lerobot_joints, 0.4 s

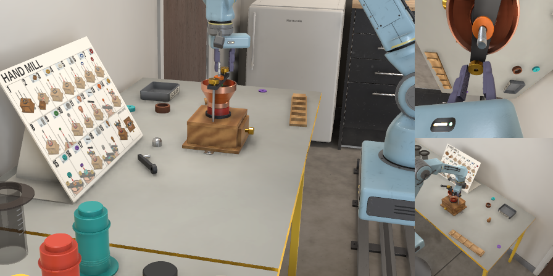R joints 11 28 7 95 -23 68 45, 573 -55 949, 0 0 -100, 91 41 0, 26. Torso joints 428. Base. Camera 230 1432 1312, 23 -91 -35, -97 -25 2
{"j1.pos": 11.3, "j2.pos": 27.7, "j3.pos": 7.3, "j4.pos": 94.8, "j5.pos": -22.7, "j6.pos": 67.8, "j7.pos": 44.6, "grip.pos": 36, "t1.pos": 427.9, "forward.pos": 0.0, "left.pos": 0.0, "turn_left.pos": 0.0}

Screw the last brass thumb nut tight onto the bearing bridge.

{"j1.pos": 3.3, "j2.pos": 27.6, "j3.pos": -5.8, "j4.pos": 94.8, "j5.pos": -15.4, "j6.pos": 67.8, "j7.pos": 88.6, "grip.pos": 22, "t1.pos": 427.9, "forward.pos": 0.0, "left.pos": -0.2, "turn_left.pos": 0.0}
